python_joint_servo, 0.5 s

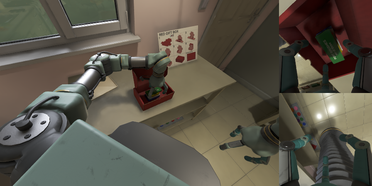R joints 112 61 -124 135 -118 86 44, 349 -281 129, 0 0 -100, -100 -5 0, 85, tips 0 -51 147, 44 25 146, -43 25 146. L joints 74 30 -80 96 -141 114 80, 510 137 77, 0 0 -100, 60 80 0, 102, tips 0 60 147, 50 -29 147, -51 -29 147. Torso joints 368. Base. Head 27 52. Camera 93 34 596, 55 29 -79, 46 -89 0
right.servo_j([1.954, 1.058, -2.158, 2.358, -2.056, 1.496, 0.774])
right.gripper.move(0.085)
right.move_thumb(0.000, -0.051, 0.147)
right.move_index(0.044, 0.025, 0.146)
right.move_middle(-0.043, 0.025, 0.146)
left.servo_j([1.292, 0.531, -1.395, 1.684, -2.464, 1.986, 1.395])
left.gripper.move(0.102)
left.move_thumb(0.000, 0.060, 0.147)
left.move_index(0.050, -0.029, 0.147)
left.move_middle(-0.051, -0.029, 0.147)
torso.move(0.368)
base.move(0.000, 0.000, 0.000)
head.move(0.479, 0.901)

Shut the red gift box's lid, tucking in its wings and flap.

right.move_middle(-0.044, 0.026, 0.147)
left.servo_j([1.444, 0.463, -1.339, 1.813, -2.422, 2.198, 1.624])
left.gripper.move(0.108)
left.move_thumb(0.000, 0.062, 0.147)
left.move_index(0.054, -0.031, 0.146)
left.move_middle(-0.054, -0.031, 0.146)
